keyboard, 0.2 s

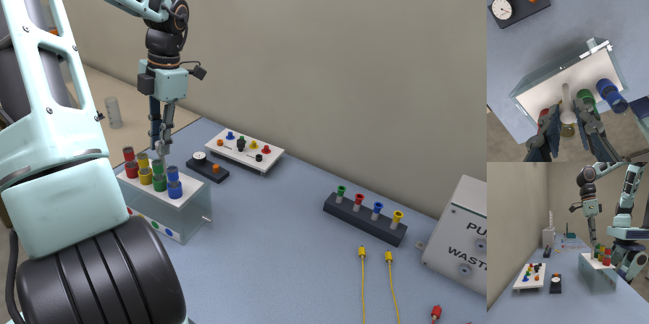R -181 471 666, -14 98 -13, 70 0 -72, 21. Base. Camera 1443, 1 62 79, 100 -2 0

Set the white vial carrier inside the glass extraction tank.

> f12 x21
